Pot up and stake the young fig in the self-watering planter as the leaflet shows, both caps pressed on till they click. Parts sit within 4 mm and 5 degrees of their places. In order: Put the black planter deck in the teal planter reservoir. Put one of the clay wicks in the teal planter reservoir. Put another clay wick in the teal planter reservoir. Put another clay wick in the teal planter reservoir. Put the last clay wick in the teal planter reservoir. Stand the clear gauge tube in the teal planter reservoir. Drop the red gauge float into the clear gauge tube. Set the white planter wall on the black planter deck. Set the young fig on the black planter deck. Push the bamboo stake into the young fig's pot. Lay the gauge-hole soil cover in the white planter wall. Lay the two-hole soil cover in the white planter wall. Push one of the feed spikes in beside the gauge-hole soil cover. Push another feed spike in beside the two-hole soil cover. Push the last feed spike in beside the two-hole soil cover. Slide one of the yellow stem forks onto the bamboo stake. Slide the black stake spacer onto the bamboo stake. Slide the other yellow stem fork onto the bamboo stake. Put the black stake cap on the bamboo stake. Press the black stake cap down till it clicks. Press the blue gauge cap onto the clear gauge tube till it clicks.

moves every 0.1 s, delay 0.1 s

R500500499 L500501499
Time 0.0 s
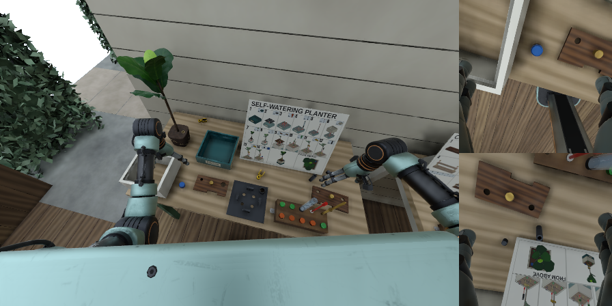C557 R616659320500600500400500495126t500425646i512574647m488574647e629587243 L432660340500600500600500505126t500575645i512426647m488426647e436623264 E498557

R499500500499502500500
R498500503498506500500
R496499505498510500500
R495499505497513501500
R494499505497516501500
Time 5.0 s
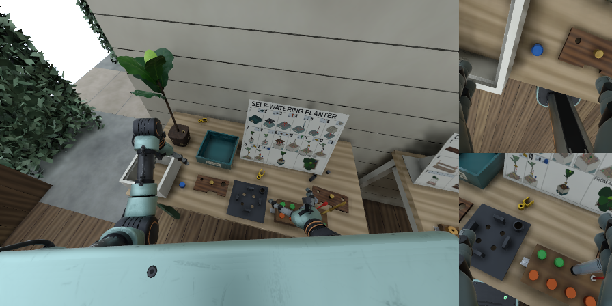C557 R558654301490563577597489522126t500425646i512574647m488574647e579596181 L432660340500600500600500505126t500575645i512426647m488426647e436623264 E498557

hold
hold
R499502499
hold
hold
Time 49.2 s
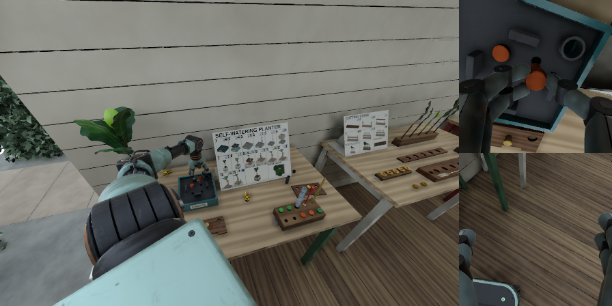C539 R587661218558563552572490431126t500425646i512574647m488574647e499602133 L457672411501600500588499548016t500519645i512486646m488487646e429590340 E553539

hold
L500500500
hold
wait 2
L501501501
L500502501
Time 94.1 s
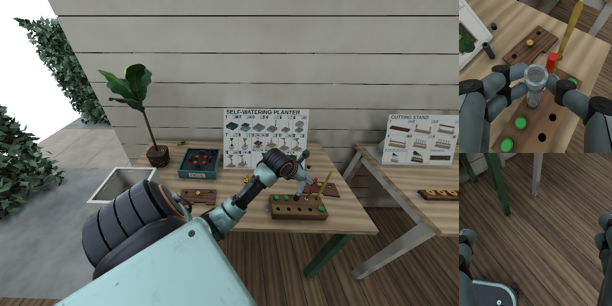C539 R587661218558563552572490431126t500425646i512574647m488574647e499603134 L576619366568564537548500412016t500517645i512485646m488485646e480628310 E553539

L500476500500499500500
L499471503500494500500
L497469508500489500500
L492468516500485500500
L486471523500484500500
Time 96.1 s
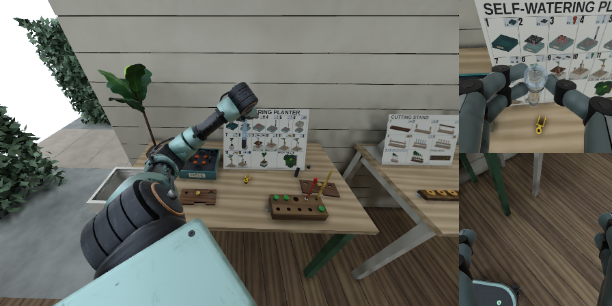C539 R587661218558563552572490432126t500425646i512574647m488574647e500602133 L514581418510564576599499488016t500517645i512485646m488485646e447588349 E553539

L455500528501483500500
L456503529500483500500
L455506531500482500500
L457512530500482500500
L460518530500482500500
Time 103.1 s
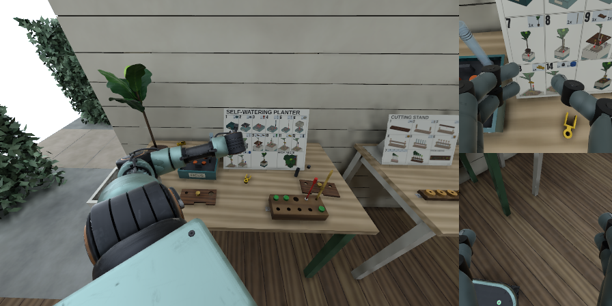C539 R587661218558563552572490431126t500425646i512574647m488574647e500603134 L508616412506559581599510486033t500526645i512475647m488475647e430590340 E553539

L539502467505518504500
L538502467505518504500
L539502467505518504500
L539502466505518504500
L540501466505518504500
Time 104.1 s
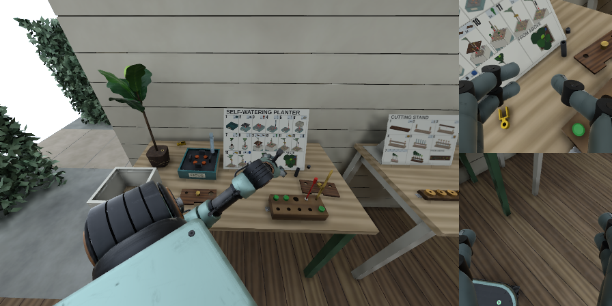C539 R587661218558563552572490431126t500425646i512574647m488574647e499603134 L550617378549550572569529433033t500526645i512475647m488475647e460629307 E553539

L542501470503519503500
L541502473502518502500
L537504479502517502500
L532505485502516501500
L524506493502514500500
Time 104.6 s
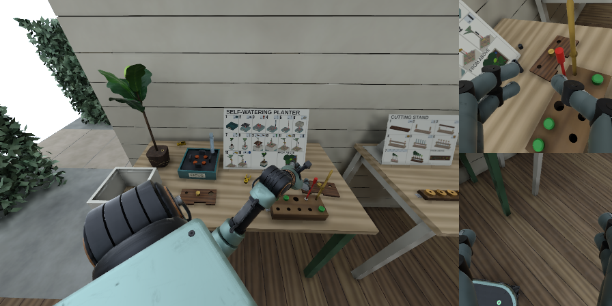C539 R587661218558563552572490431126t500425646i512574647m488574647e499603134 L572617362567550555542536417033t500526645i512475647m488475647e480633292 E553539

L519507499502512500500
L514509504502507500500
L512508506501503500500
L507506504
hold
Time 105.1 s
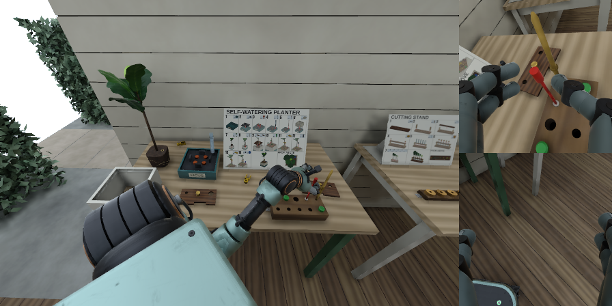C539 R587661218558563552572490431126t500425646i512574647m488574647e499603133 L583620362575549545528539412033t500526645i512475647m488475647e483632295 E553539

hold
hold
L500501500
L501502500t500496500i500504500m500504500
L506505503t500498500i500502500m500502500
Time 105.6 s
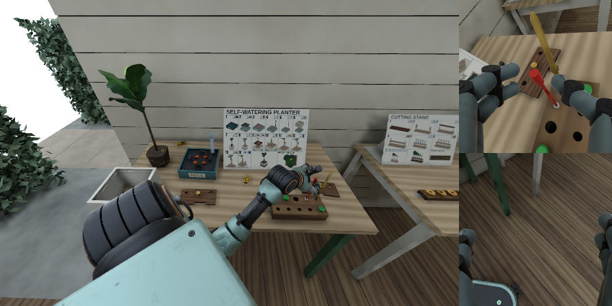C539 R587661218558563552572490431126t500425646i512574647m488574647e499603134 L583621362575549545528539412033t500526645i512475647m488475647e483631296 E553539

L510507506t500494499i500505499m500505499
L512508507t500499500i500501500m500501500
L510507506t500495499i500504499m500504499
L505504503500500499500t500499500i500501500m500501500
L501502501t500495499i500504499m500504499
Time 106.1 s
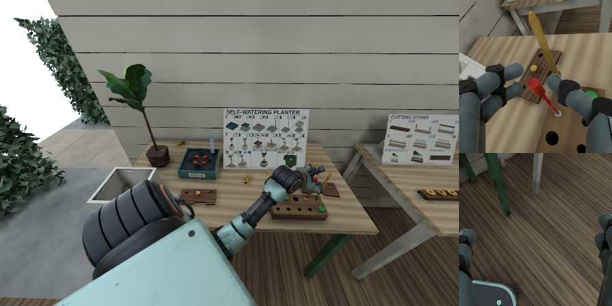C539 R587661218558563552572490431126t500425646i512574647m488574647e499603134 L588624365575548545528539412023t500520645i512480646m488480646e486630296 E553539

Lt500502501i500499501m500499501
Li500499501
Lt500496502m500503501
Lt500496501
Lt500495501m500504501
Lt500493499m500504500
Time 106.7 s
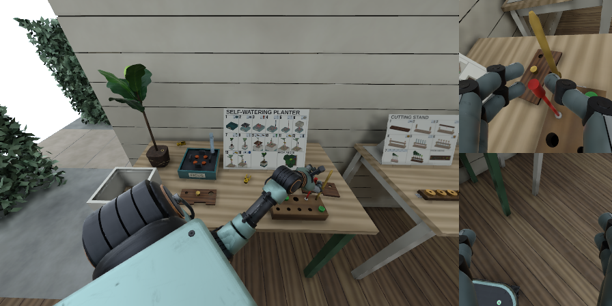C539 R587661218558563552572490431126t500425646i512574647m488574647e499603134 L588624365575548545528539412019t500517646i512480647m488483647e486630297 E553539

Lt500492499m500505500
Lt500493498m500506499
Lt500495499m500506499
Lt500493497m500507498
Lt500491496m500506498
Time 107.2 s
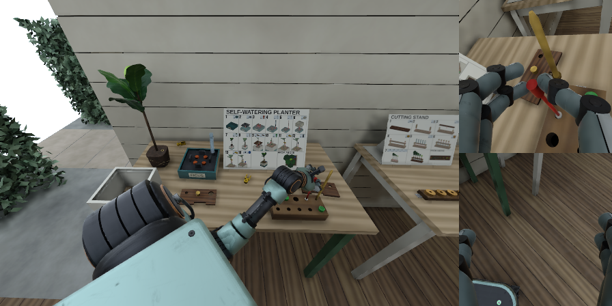C539 R587661218558563552572490431126t500425646i512574647m488574647e499603134 L588624365575548545528539412010t500510646i512480647m488486648e486630297 E553539

Lt500490496
hold
hold
L500495500
L500490500
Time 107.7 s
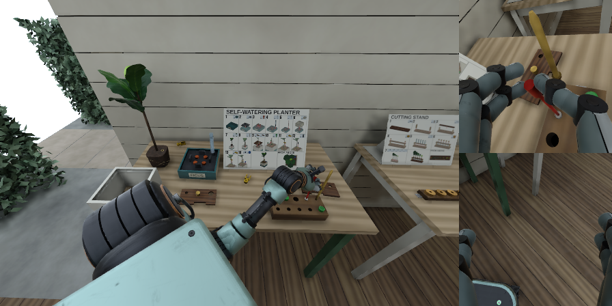C539 R587661218558563552572490431126t500425646i512574647m488574647e499603134 L588624365575548545528539412008t500507645i512480647m488484648e486630297 E553539

L500487500
L500487500
L500487500
L500486500
L499483499
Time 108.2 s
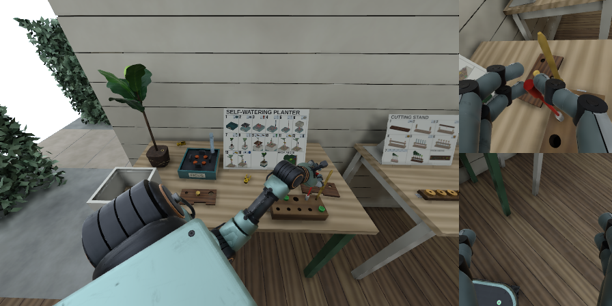C539 R587661218558563552572490431126t500425646i512574647m488574647e499603134 L589618365575548545528539412008t500506645i512480647m488484648e489629298 E553539

L499479500
L495479502500496500500
L490481506500493500500
L482482511500491500500
L474483516500490500500
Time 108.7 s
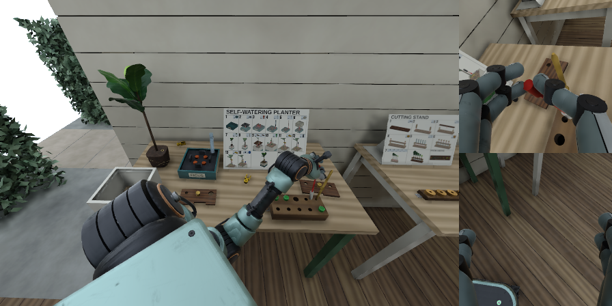C539 R587661218558563552572490431126t500425646i512574647m488574647e499603134 L586607366573548549532539414007t500506644i512480647m488484648e493628301 E553539

L466484521500488500500
L461484525500488500500
L459484527500487500500
L457484528501487500500
L457484527501486500500
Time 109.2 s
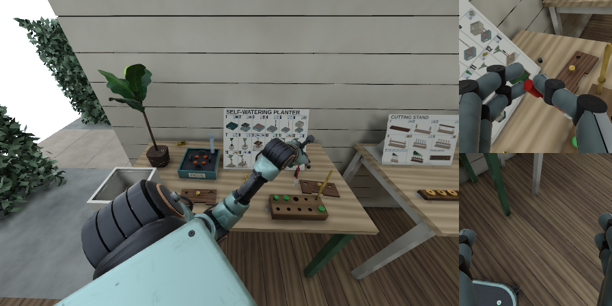C539 R587661218558563552572490432126t500425646i512574647m488574647e499602133 L569598378562548562549538422007t500506644i512480647m488484648e482625314 E553539

L458485527500486501500
L458484528500485501500
L458484528500485500500
L457484528500484500500
L457484528500484500500
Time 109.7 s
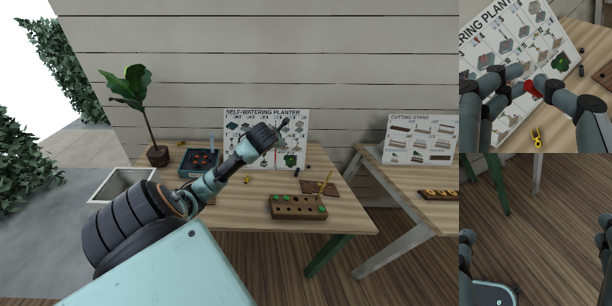C539 R587661218558563552572490432126t500425646i512574647m488574647e499602133 L546590393544548576567539437007t500506644i512480647m488484648e463614333 E553539

L458485529500484500500
L459486529500484501500
L459485530500483501500
L460486530501482500500
L459486531501482500500
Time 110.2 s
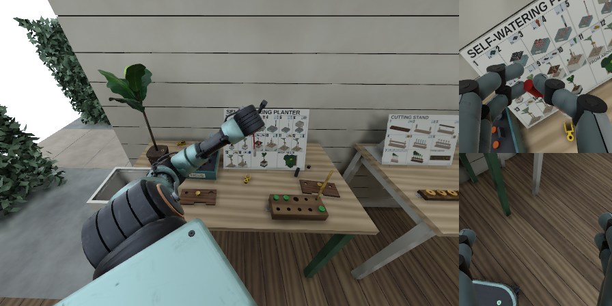C539 R587661218558563552572490432126t500425646i512574647m488574647e500602133 L524582408520548585582539459007t500506644i512480647m488484648e447596345 E553539

L459487531500482500500
L459487532500482501500
L460489532500483501500
L460489533500483500500
L460490532501483500500
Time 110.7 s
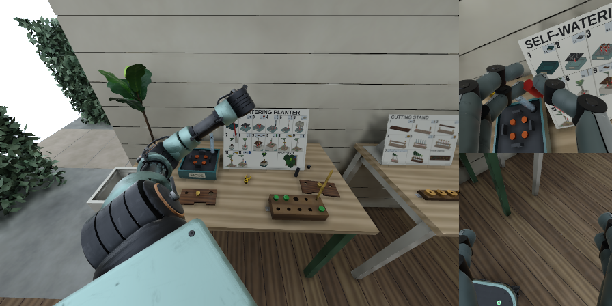C539 R587661218558563552572490431126t500425646i512574647m488574647e499602133 L502575425492548587591540487007t500506644i512480647m488484648e442585349 E553539

L461492532501483500500
L463494531500483501500
L468496527500485501500
L473498524501487501500
L479500519501490500500
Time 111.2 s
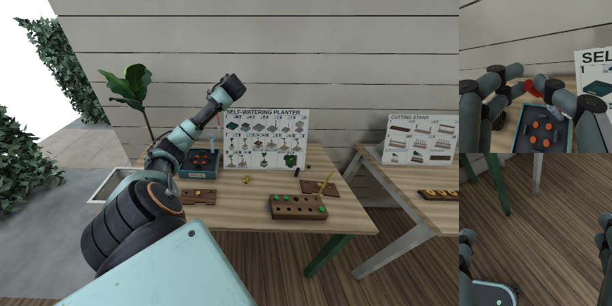C539 R587661218558563552572490431126t500425646i512574647m488574647e499602133 L482571442467548581591540514007t500506644i512480647m488484648e449584352 E553539

L485503514501492500500
L491509507
L497514501500498501500
L499510499
hold
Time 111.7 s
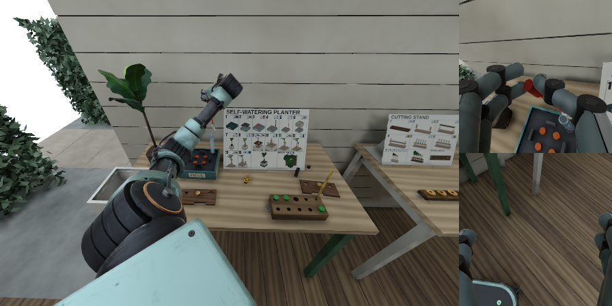C539 R587661218558563552572490431126t500425646i512574647m488574647e499602133 L475573448457548577588540525007t500506644i512480647m488484648e453585352 E553539

hold
hold
hold
L500500500499500500500
L501500501496500500500
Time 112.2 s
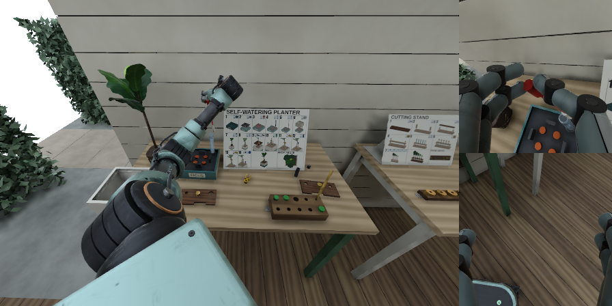C539 R587661218558563552572490431126t500425646i512574647m488574647e499603133 L475574448457548576588540525007t500506644i512480647m488484648e453585352 E553539

L500499502494500500500
L500499503493500500500
L500499503493500500500
L500500502493500500500
L501500501494500500500
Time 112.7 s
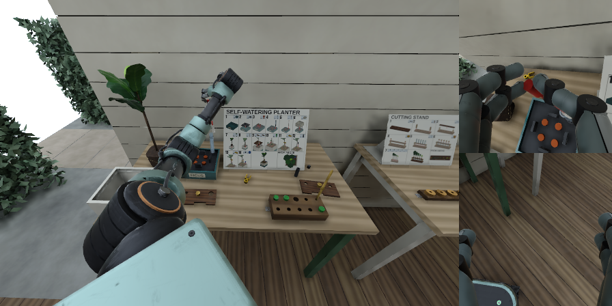C539 R587661218558563552572490431126t500425646i512574647m488574647e499602133 L475574449457556571588543520007t500506644i512480647m488484648e459583354 E553539

L501500501496500500500
hold
hold
hold
L500501498501500502500
L501502498503500503500
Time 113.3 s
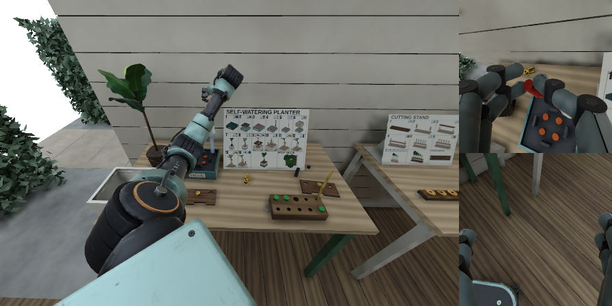C539 R587661218558563552572490431126t500425646i512574647m488574647e499602133 L475574450457560568588544518007t500506644i512480647m488484648e463582355 E553539

L502503497504501505500
L501502497505500506500
L501502498505500506500
L501502498504500504500
hold
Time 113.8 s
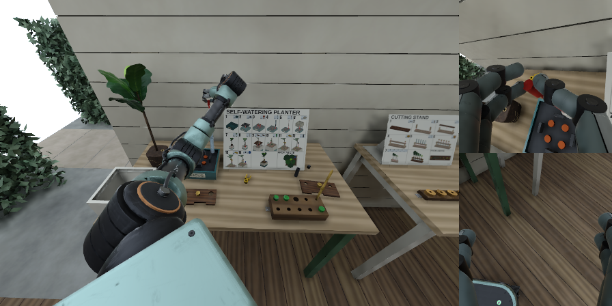C539 R587661218558563552572490431126t500425646i512574647m488574647e499603133 L476575449452551572584550521007t500506644i512480647m488484648e462586353 E553539

L499501499
hold
hold
L500502500500500501500
L500504501
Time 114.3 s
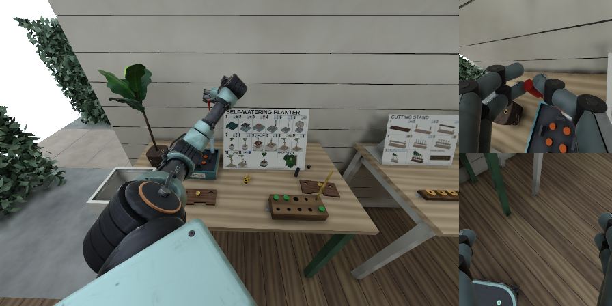C539 R587661218558563552572490431126t500425646i512574647m488574647e499602133 L476575449451549572583551522007t500506644i512480647m488484648e461586353 E553539

L500504501500500501500
hold
L500502499
L500503499
L500504499
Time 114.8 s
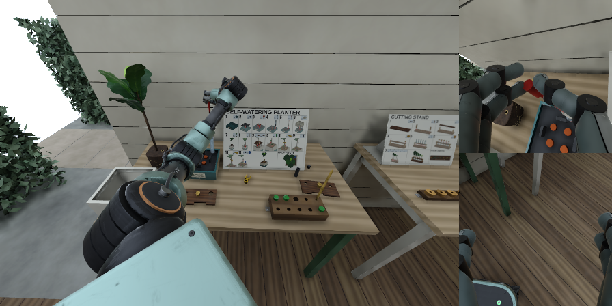C539 R587661218558563552572490431126t500425646i512574647m488574647e499602133 L476576450451548572583552522007t500506644i512480647m488484648e462587353 E553539

L500503499
L500502499
hold
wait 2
L500504499
L500508499
